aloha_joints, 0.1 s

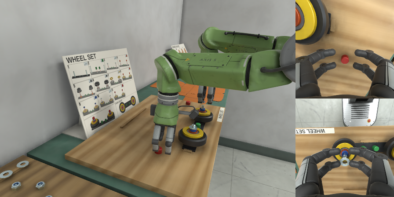R joints 2 -53 68 79 42 -122 -50, 316 -207 108, -7 0 -100, 1 100 0, 16, tips 18 -16 130, 18 16 131, -18 18 131, -18 -19 131. L joints -19 -30 63 52 32 -102 -29, 398 86 41, 0 0 -100, -16 99 0, 42, tips 18 29 131, 18 -29 131, -18 -29 130, -18 29 130. Torso joints 819. Base. Camera 246 611 387, 36 -87 -33, -92 -39 4
[-0.339, -0.531, 1.101, 0.904, 0.552, -1.778, -0.515, 0.33, 0.018, 0.029, 0.131, 0.018, -0.029, 0.131, -0.018, -0.029, 0.130, -0.018, 0.029, 0.130, 0.040, -0.923, 1.192, 1.379, 0.729, -2.123, -0.866, 0.13, 0.018, -0.016, 0.130, 0.018, 0.016, 0.131, -0.018, 0.018, 0.131, -0.018, -0.019, 0.131, 0.819, 0.000, 0.000, 0.000]

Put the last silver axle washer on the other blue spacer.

[-0.339, -0.531, 1.101, 0.904, 0.552, -1.778, -0.515, 0.33, 0.018, 0.029, 0.131, 0.018, -0.028, 0.131, -0.018, -0.029, 0.130, -0.018, 0.029, 0.130, 0.038, -0.923, 1.166, 1.384, 0.711, -2.091, -0.884, 0.13, 0.018, -0.016, 0.130, 0.018, 0.016, 0.130, -0.018, 0.007, 0.125, -0.018, -0.007, 0.125, 0.819, 0.000, 0.000, 0.000]
